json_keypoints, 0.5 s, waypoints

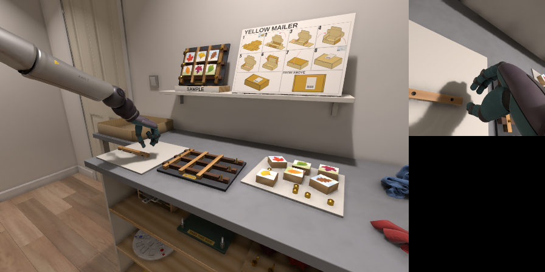R 650 153 893, 1 1 -100, 99 -13 1, 23, tips 15 27 125, 24 66 125, 7 66 125, -10 40 66, -21 39 59. Base. Camera 259 -519 1153, 71 64 -30, 66 -75 -1
{"arm": {"points": [649.4, 152.6, 1012.5, 628.9, 156.2, 892.4, 671.9, 150.7, 892.7], "thumb": [15.1, 27.4, 124.6], "index": [23.6, 65.6, 125.1], "middle": [6.6, 65.8, 125.3], "ring": [-9.6, 40.0, 66.3], "little": [-21.3, 38.9, 59.4]}, "base": [0.0, 0.0, 0.000]}

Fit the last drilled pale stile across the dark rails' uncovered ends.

{"arm": {"points": [631.6, 225.4, 992.6, 610.8, 221.1, 872.5, 653.2, 229.6, 872.6], "thumb": [15.1, 27.7, 124.5], "index": [23.6, 65.2, 125.2], "middle": [6.6, 65.9, 125.3], "ring": [-9.6, 40.0, 66.4], "little": [-20.6, 38.9, 58.8]}}
